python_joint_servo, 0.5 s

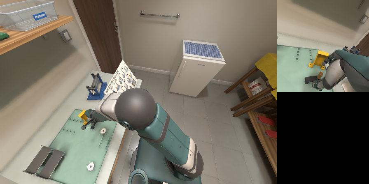R joints -77 35 112 -8 29, 169 583 139, -25 21 -95, 59 81 2, 39, tips 15 10 125, 15 84 126, 6 43 74. Torso joints 660. Base. Camera 12 189 803, 59 13 -80, 21 -98 0
arm.servo_j([-1.336, 0.603, 1.949, -0.148, 0.503])
arm.gripper.move(0.039)
arm.move_thumb(0.015, 0.010, 0.125)
arm.move_index(0.015, 0.084, 0.126)
arm.move_middle(0.006, 0.043, 0.074)
torso.move(0.660)
base.move(0.000, 0.000, 0.000)

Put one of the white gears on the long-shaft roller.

arm.servo_j([-1.338, 0.683, 2.229, -0.544, 0.694])
arm.gripper.move(0.038)
arm.move_index(0.015, 0.083, 0.126)
arm.move_middle(0.006, 0.043, 0.075)
